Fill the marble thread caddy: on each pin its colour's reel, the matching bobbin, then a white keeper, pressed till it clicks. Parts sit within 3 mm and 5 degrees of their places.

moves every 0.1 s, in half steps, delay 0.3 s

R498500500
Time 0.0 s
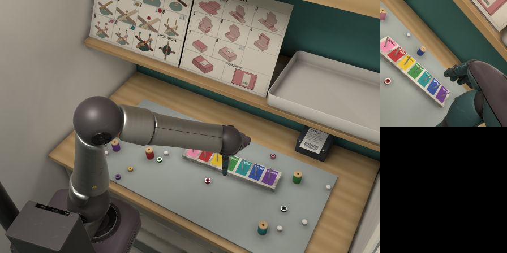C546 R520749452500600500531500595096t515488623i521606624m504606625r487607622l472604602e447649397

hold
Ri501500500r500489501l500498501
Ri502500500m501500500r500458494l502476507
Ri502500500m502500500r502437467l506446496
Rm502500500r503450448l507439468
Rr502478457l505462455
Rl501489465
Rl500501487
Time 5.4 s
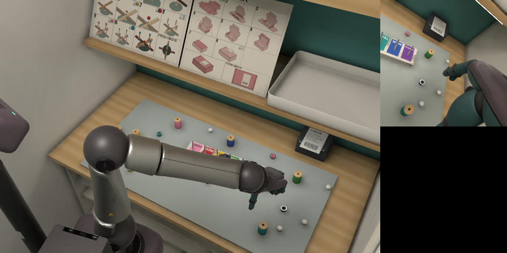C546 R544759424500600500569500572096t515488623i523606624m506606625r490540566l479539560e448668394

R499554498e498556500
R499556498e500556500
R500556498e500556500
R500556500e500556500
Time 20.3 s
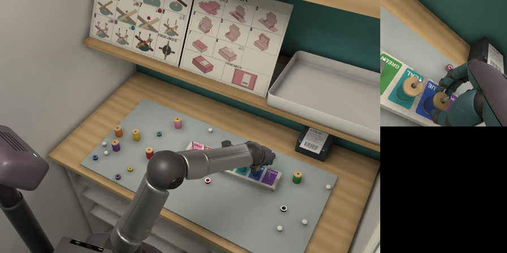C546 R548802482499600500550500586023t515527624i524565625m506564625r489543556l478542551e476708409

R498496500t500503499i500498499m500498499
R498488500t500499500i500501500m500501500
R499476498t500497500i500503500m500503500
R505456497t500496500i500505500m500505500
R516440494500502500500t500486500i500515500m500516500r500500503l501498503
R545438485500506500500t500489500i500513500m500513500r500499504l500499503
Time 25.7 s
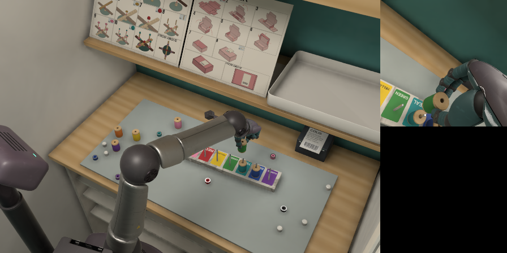C546 R533778492500600500552500585023t515527624i523565625m507565625r490542556l478542551e460702410

hold
hold
hold
hold
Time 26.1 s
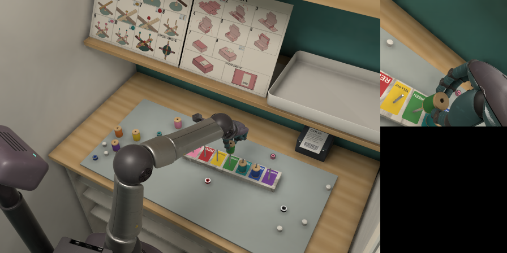C546 R525782495500600500550500587023t515527624i523565625m507565625r490542556l478542551e456701409

hold
hold
R503500497
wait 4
R499506496t500514497r499501500
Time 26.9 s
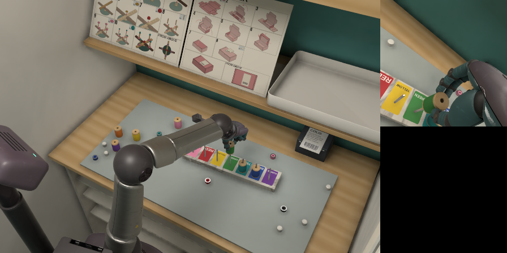C546 R525782495500600500550500587023t515527624i523565625m507565625r490542556l478542551e457701409

R497514495499500498500
R497522495
R499530496
R499546498
R500564498
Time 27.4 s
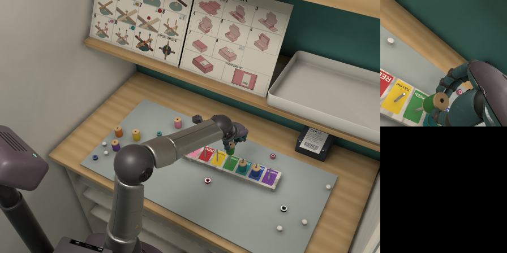C546 R525784494500600500550500587023t515527624i523565625m507565625r490543556l478542551e457701409

R499574498
R499576498
R499560498
R499542498
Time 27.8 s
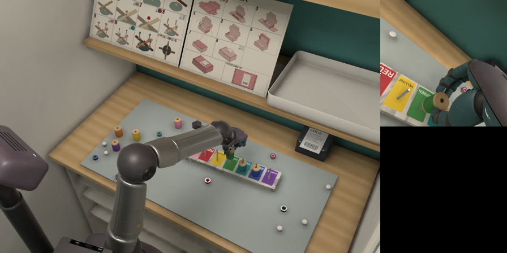C546 R525792494501600499550500587023t515527624i523565625m507565625r489543556l478542551e459702410

R500522498
R499510498
hold
hold
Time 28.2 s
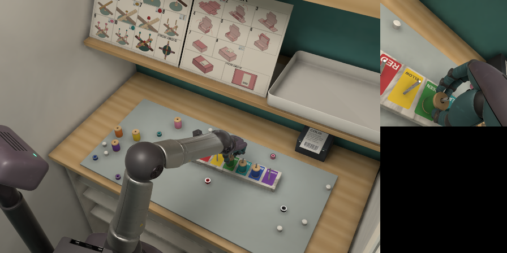C546 R525801494501600499550500587023t515527624i523565625m507565625r489543556l478542551e463703413

Rt501510497i500495499m499495498
R499496498t500503499i500498499m500498499
R499486498t500499500i500501500m500501500
R498474500t500497500i500503500m501503500
R495452505t500495500i500505500m500505500
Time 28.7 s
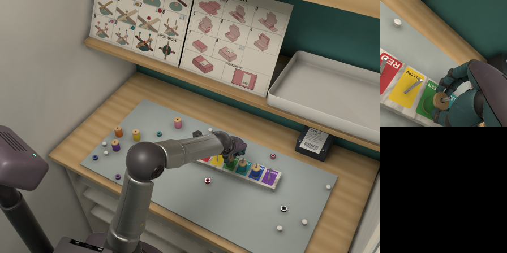C546 R525802494501600499550500587023t515527624i524565625m506565625r489543556l478542551e463704413

R486436515t500486500i500515500m500515500r500499502l500499501
R465432539502498500500t500489500i500512500m500512500r500498506l501498505
R442440566502496500500m500508500r500499504l500499504
R422460585500494500500
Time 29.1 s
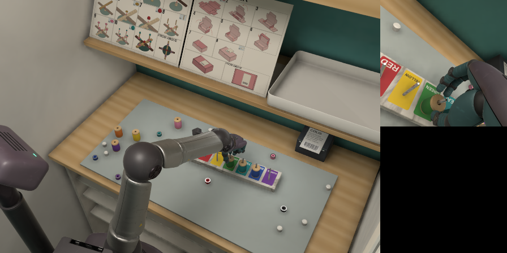C546 R524798495501600499550500587032t514522624i524570625m507570625r489543556l478542551e462703412

R413476598r500500502l500500502
R412492601500496500500
R410502601502496500500
R410510601502494500500r500500502l501500502e494516554
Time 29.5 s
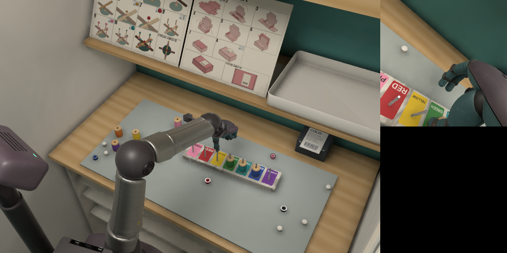C546 R515789505501600500548500588052t514513624i524580625m507580625r490541561l478540556e457702413

R410516601502494500500
R411522599500494500500r500500502
R413526599l500500501
R413530599502494500500r500499501
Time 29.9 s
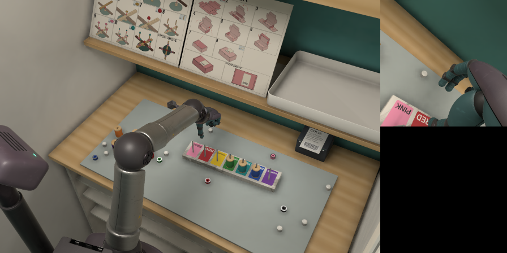C546 R501789522501600500546500589053t514513624i524580625m507580625r490541564l478540558e455703421

R413534598
R421536589502496500500r500499501l501499500
R431536577502496500500
R448532559
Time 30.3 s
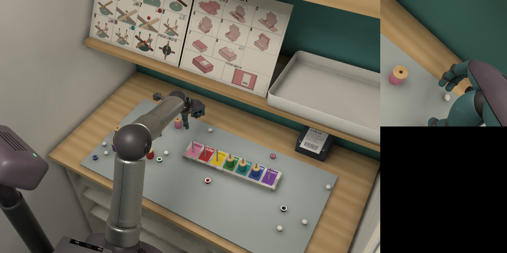C546 R487794539500600500543500590053t514513624i524580625m507580625r490541565l478540559e453708433

R463526540
R479516524
R492508508500498500500
R498500501
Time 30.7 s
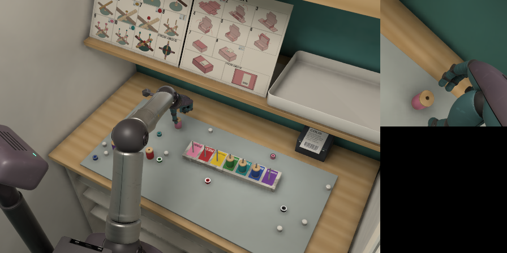C546 R476800551500600500541500591053t514513624i524580625m507580625r490540566l479539559e449713444

hold
hold
R503518497t501506500i500494500m500494500
R503534497t501512500i500488500m500488500
R503540497t500512500i500488500m500488500
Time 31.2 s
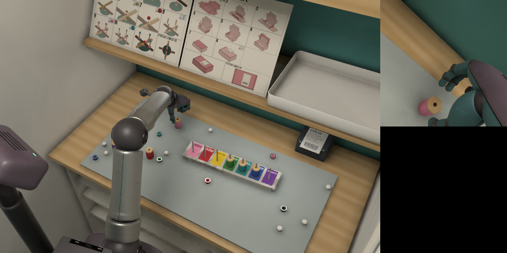C546 R474801553500600500541500591053t514513624i524580625m507580625r490540566l479539559e448715447

R503530497t500511500i500489500m500489500
R501516496t500503500i500496500m500495500
R501508496t500503500i500497500m500497500
Rt500504499i499500500m500498499
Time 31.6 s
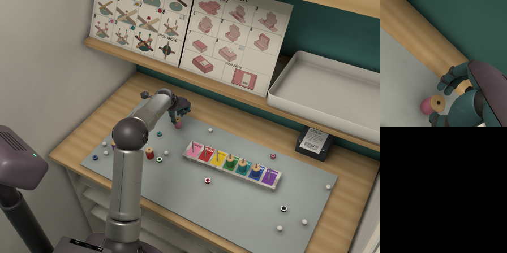C546 R474806553500600500541500591033t515522624i524570625m507570625r490540566l479539559e448716448

R501498496t501510497i499497499m499496498r500501498l500501498
R505488489t501514496i499495499m499494498r500500497l501500497
R510476478l501500497
R517458459500502500500t501513497i499493498m500493498r500500497l501500497
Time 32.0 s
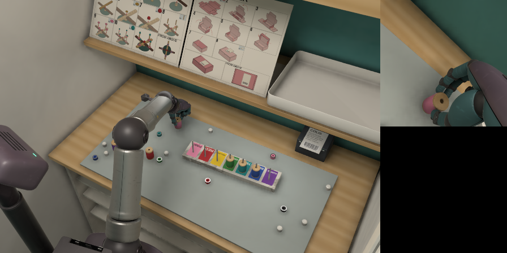C546 R474808553500600500541500591025t515526625i524566625m507565626r490540566l479539559e448717449

R523444442i499492498m500492497r500500497
R528434424500504500500l500500498
R534428414r500501497l500500498
R536426406500504500500
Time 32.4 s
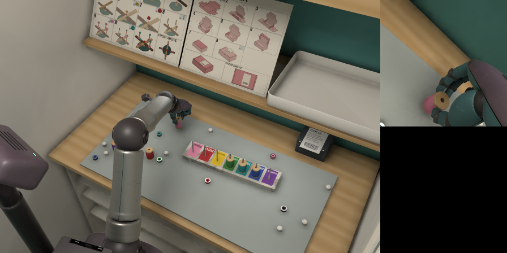C546 R475805550500600500541500591023t515528624i523566625m506565625r490540563l479539556e449715446

R537426402t500513497r500501497l500501498
R538430400500504500500
R538434398
R537448402m500494498r500501499l500501499
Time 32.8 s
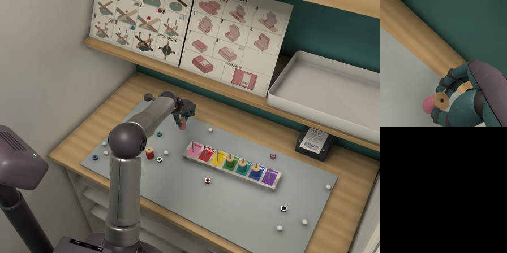C546 R480794538500600500543500590023t515527624i523565625m506565625r490540559l479539553e449707433

R533462411500502500500
R526486430
R519502451i499494498r500501499l500501499
R509510473498502501500
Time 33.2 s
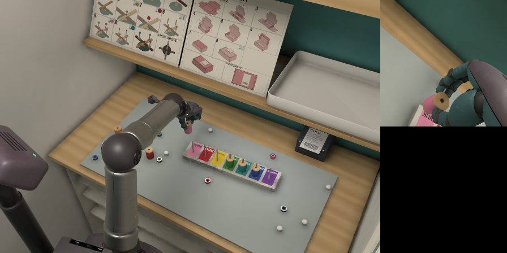C546 R486783522500600501544499590023t515527624i523565625m506565625r490541557l478540552e447701418

R505506487
R501502494
hold
hold
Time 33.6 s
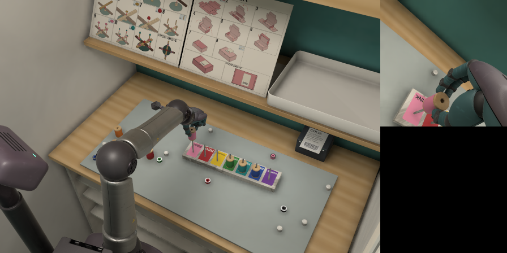C546 R490782513500600501545499589023t515527624i523565625m506565625r490542556l478542551e446700411

R499506498500500498500
R499514498503500497500
R499522496
R501528496
R501546496500500498500
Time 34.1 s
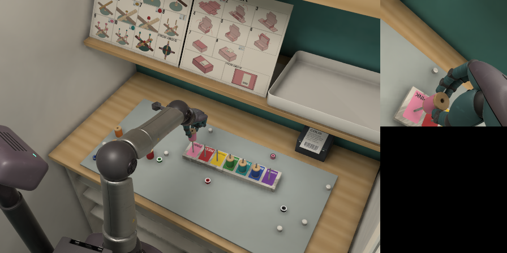C546 R490783512500600500545500589023t515527624i523565625m506565625r490542556l478542551e446700411

R500564498
R500574498
R500574498
R500560498
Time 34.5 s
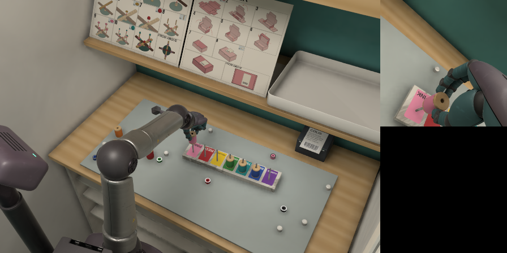C546 R490788512501600501545499589023t515527624i523565625m506565625r490542556l478542551e446700412

R499542498
R499522498
hold
hold
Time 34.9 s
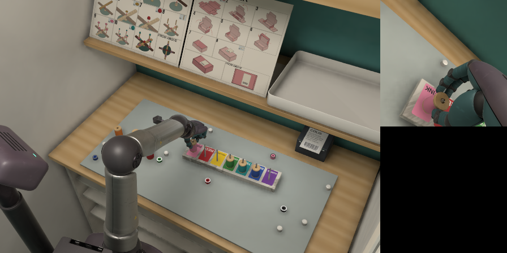C546 R490799512502600500545499589023t515527624i523565625m506565625r490542556l478542551e448701417

hold
Rt500510497i500495499m500495498r500501500
R500496498t500503499i500498499m500498499r500501500
R500486498t500499500i500501500m500501500r500499500
R500474498t500497500i500503500m500503500r500499500
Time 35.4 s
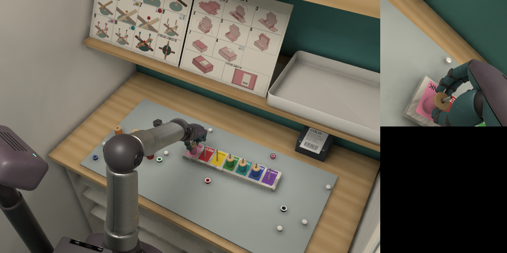C546 R490802512502600501545498589023t514527624i523565625m506565625r490542556l478542551e449702419

R494452499t500495500i500505500m500505500
R482438497500498500500t501486500i500515500m500515500r500499504l501498504
R449440499500496502500t501489500i500512500m500513500l500499503
R414458499500494502500m500508500r500499507l501498505
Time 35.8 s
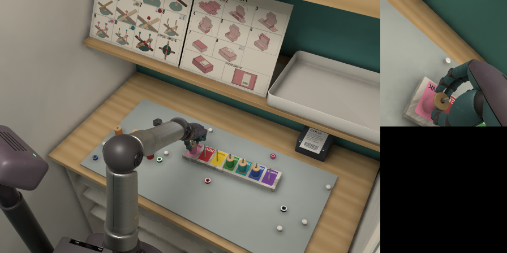C546 R490801512502600501545499589027t514525624i524567625m506566625r490542556l478542551e449701418

R387484498500492502500t500499500i500502500l500499503
R374508499500492502500r500499504
R372524498500492502500l500500502
R376534499500492502500r500500502
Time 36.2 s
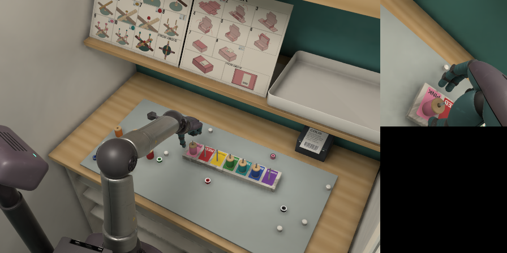C546 R483792512501600501544499590052t515513624i524580625m506580625r490541561l478540554e445700413

R387540498500492502500
R402538498500492502500l500500502
R422532497
R443524498500496502500
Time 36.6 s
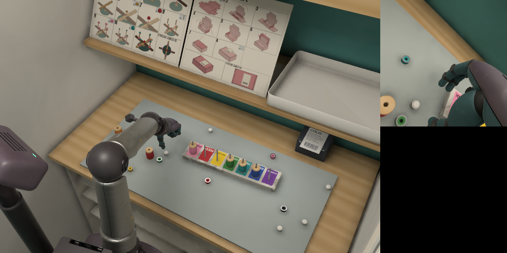C546 R463795512501600500540499592052t515513624i524580625m506580625r491540565l478539557e440699410

R468514498l501500501
R484506498
hold
hold
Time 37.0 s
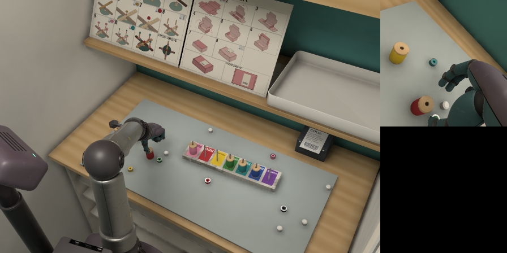C546 R449800512500600500537500593052t515513624i524580625m506580625r490540566l478539559e438699412

hold
R500518498t500506500i500494500m500494500
R500534498500498498500t500512500i500488500m500488500
R500540498t500512500i500488500m500488500
R501532496t500511500i500489500m500489500
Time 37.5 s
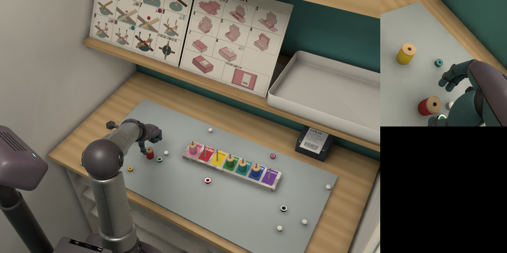C546 R447801512500600500536500593052t515513624i524580625m506580625r490540566l479539560e437699413

Rt500503500i500496500m500495500
Rt500499500i500501500m500499500
R502502499t500505499i499500500m500498499r500500499l500500499
R502498499t501511497i499496499m500496498r500500497l500500497
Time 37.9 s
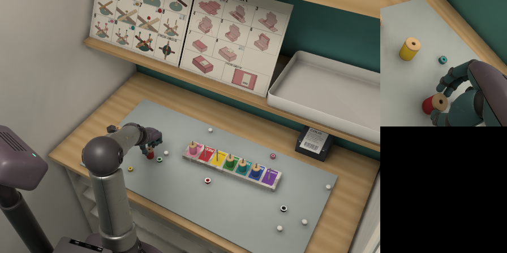C546 R447807512500600500535500594027t515526624i524567625m506567626r490540566l479539560e437700416

R502482499500502500500t501510497i499496499
R505462497t500506498i500497499r500500497l501500497
R516434496t500507498i500496499r500500497l501500498
R528414495500504500500l500500498
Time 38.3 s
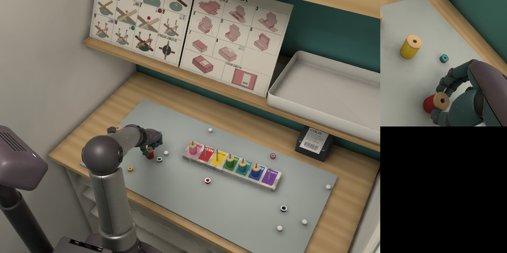C546 R447808512500600500535500594025t515527624i523566625m506566625r491540565l479539559e436700417

R551402493t500509498m500495498r499500497l500500498
R573400490500506500500i499496499l500500498
R596412487500506500500r500501497l500501498
R611426485500506500500
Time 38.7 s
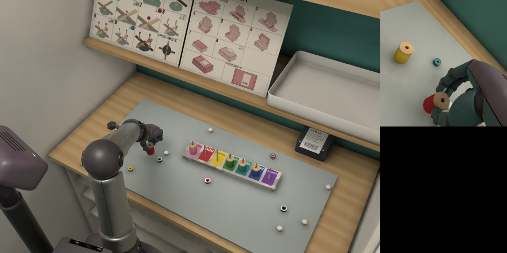C546 R449799512501600500537500593024t515527624i524566625m506566625r491540561l479539555e438699411

R624446484500506500500
R632462484500506500500r499501498l500501498
R636478483
R636490483502506500500
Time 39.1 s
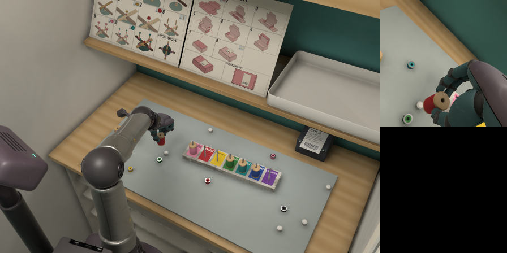C546 R462785511501600500540500592024t515527624i524566625m506566625r490541558l479540553e439698404

R626502485r500502499
R611508485500504500500
R587512489500504500500t500510498i499495499
R564512492m500494499
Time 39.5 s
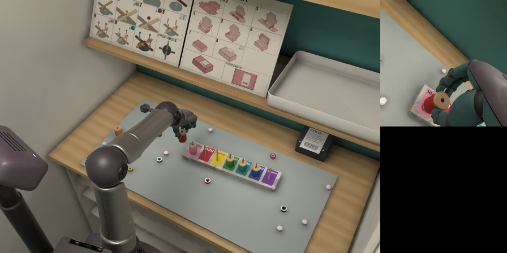C546 R484780509500600500542500591024t515527624i524566625m506566625r490541556l478541551e441698406

R537508493
Rm500494498
hold
hold
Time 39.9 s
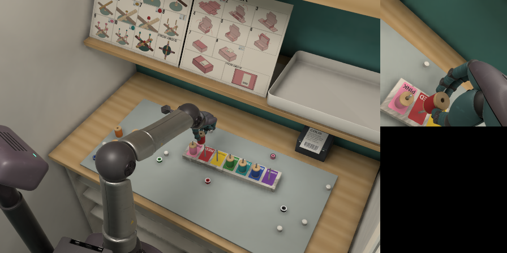C546 R499782507500600500545500590024t515527624i523566625m506566625r490543556l478541551e446699411

hold
R499506496503500497500
R500514494
R500522494503500497500
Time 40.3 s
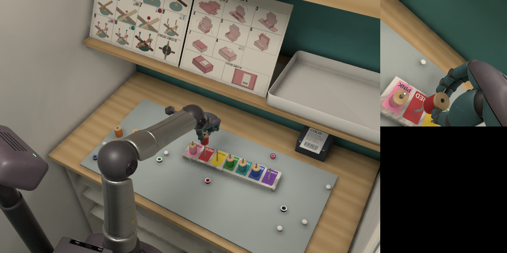C546 R502783507500600500545500589024t515527624i523565625m506565625r490543556l478541551e447700411

R499530496
R500548498
R500564498
R500574498
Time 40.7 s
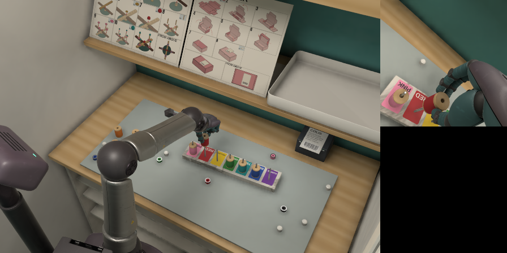C546 R502784506501600501545498589024t515527624i523565625m506565625r490543556l478541551e446700411

R499574498
R499560498
R499544496
R500522498
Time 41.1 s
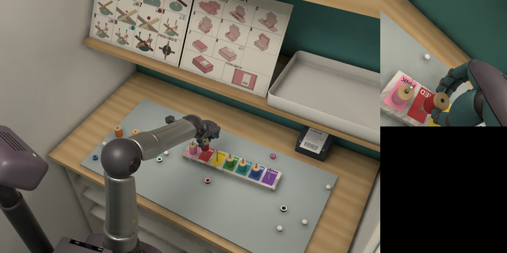C546 R502794506502600501545498589024t515527624i523565625m506565625r490543556l478541551e449701414

R500510498
hold
hold
hold
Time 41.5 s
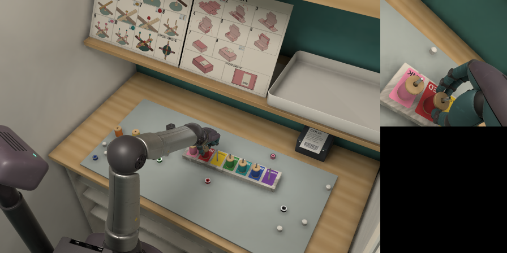C546 R502802506502600501545498589024t515527624i523565625m506565625r490543556l478541551e451702418

Rt500506499i500498499m500497499
R499496498t500501500i500500501m500499500
R499484498t500498500i500502500m500502500
R496472499t500496500i500504500m500504500
R487454503t500490500i500511500m500512500r500499502l500499501
R470446511500498500500t500488500i500513500m500514500r500496503l501497503
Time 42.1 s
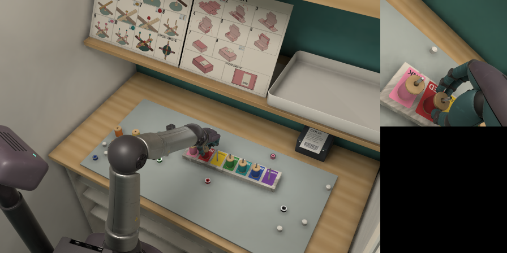C546 R502802506502600501545498589025t515526624i523566625m506566625r490543556l478541551e451702418

R435452527500496500500t500492500i500509500m500510500r500499505l501498505
R400468543500494500500m500504500r500499504
R375488553500492500500r500501505
R366500556498492501500l500500502
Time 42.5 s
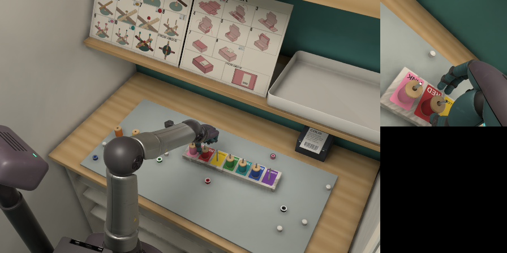C546 R500797507502600502545498589044t515517624i523576626m507577626r490541557l478540552e449701415

R363508558498492501500r500500503
R363512560500492502500r500500502l500500502
R363514560500492500500
R363518558500490500500r500499501l501500502
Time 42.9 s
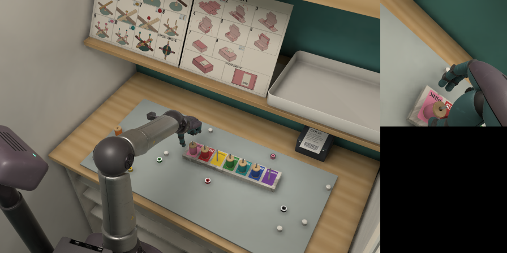C546 R482793515502600501541498591052t515514624i523580625m507581626r490541563l479539556e443700416

R364520556500490502500r500499501
R366522555500492502500l500500501
R376524551500492502500
R389522546
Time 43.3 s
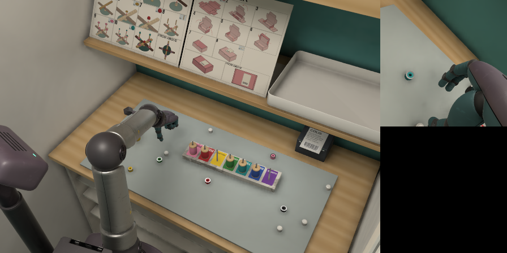C546 R460796525501600500537499593052t515514624i523580625m507581626r490541565l479539559e437702421

R414518536500494500500
R438514525
R465508514
hold
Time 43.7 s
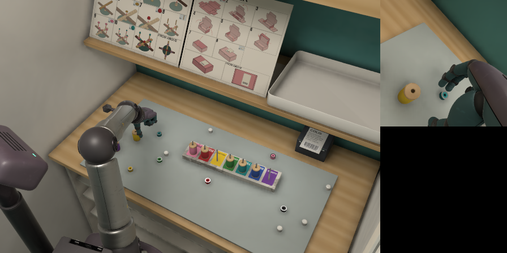C546 R439800534501600500533500595052t515514624i523580625m507581626r490540566l478539559e430705429

hold
hold
hold
R501516496501500502500t500512500i500488500m500488500
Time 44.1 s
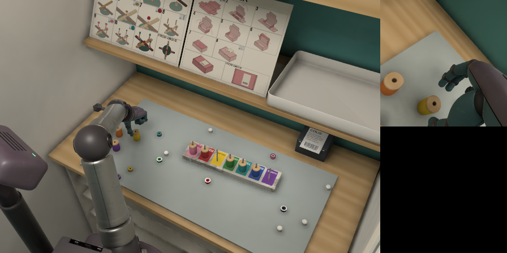C546 R431801537501600500531500595052t515514624i523580625m507581626r490540566l478539560e426707433

R501532496
R501538496t500511500i500488500m500487500
R500530498m500494500
Ri500496500m500495500
Rt500501499i500499499m500498499
